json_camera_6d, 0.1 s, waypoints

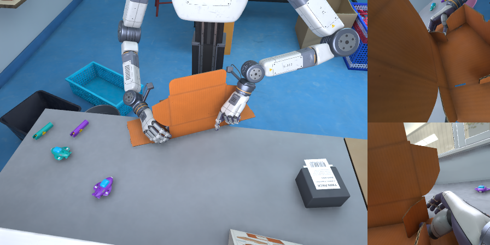R -60 41 1085, 81 57 16, -10 39 -91, 42, tips 18 21 124, 21 78 126, 4 77 125, -13 74 122, -28 76 110. L 189 -2 1072, 17 69 71, 79 -53 32, 0, tips 33 -78 95, 29 -110 122, 5 -40 64, -10 -38 58, -22 -38 55. Base. Camera 1608, -1 -68 -74
{"right": {"position": [-0.060, 0.041, 1.085], "rotation": [0.580, -0.723, -0.376, -0.101, 0.394, -0.914], "gripper": 0.042, "thumb": [0.018, 0.021, 0.124], "index": [0.021, 0.078, 0.126], "middle": [0.004, 0.077, 0.125], "ring": [-0.013, 0.074, 0.122], "little": [-0.028, 0.076, 0.110]}, "left": {"position": [0.189, -0.002, 1.072], "rotation": [-0.591, -0.501, 0.632, 0.788, -0.526, 0.320], "gripper": 0.000, "thumb": [0.033, -0.078, 0.095], "index": [0.029, -0.110, 0.122], "middle": [0.005, -0.040, 0.064], "ring": [-0.010, -0.038, 0.058], "little": [-0.022, -0.038, 0.055]}, "base": [0.000, 0.000, 0.000]}

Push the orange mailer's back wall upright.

{"right": {"position": [-0.061, 0.042, 1.085], "rotation": [0.583, -0.720, -0.376, -0.101, 0.395, -0.913], "gripper": 0.051, "thumb": [0.015, 0.013, 0.125], "index": [0.021, 0.079, 0.126], "middle": [0.004, 0.079, 0.125], "ring": [-0.013, 0.080, 0.122], "little": [-0.028, 0.083, 0.109]}, "left": {"position": [0.164, -0.001, 1.072], "rotation": [-0.774, -0.380, 0.507, 0.613, -0.648, 0.451], "gripper": 0.000, "thumb": [0.033, -0.078, 0.095], "index": [0.029, -0.110, 0.122], "middle": [0.005, -0.040, 0.065], "ring": [-0.010, -0.038, 0.058], "little": [-0.021, -0.038, 0.055]}, "base": [0.000, 0.000, 0.000]}
